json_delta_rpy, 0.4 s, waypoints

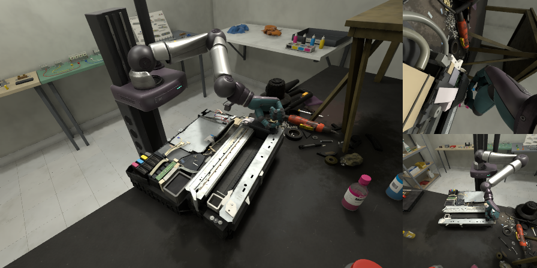R 630 83 125, 76 -36 -54, 41 91 -3, 0, tips 17 37 106, 19 52 108, 7 43 69, -10 41 61, -22 39 56. Base. Camera 804 -498 583, -53 57 -63, 78 61 -11

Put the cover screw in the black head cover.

{"arm": {"position": {"x": 0.1, "y": -0.2, "z": -0.6}, "grip": 0.07, "thumb": {"thumb_x": 0.0, "thumb_y": -3.6, "thumb_z": 0.1}, "index": {"index_x": -2.0, "index_y": 12.1, "index_z": -0.5}, "middle": {"middle_x": 0.0, "middle_y": 0.0, "middle_z": 2.0}, "ring": {"ring_x": 0.0, "ring_y": 0.0, "ring_z": 2.0}, "little": {"little_x": 0.0, "little_y": 0.0, "little_z": 2.0}}, "base": {"forward": -0.1, "left": -0.1, "turn_left": 0.0}}
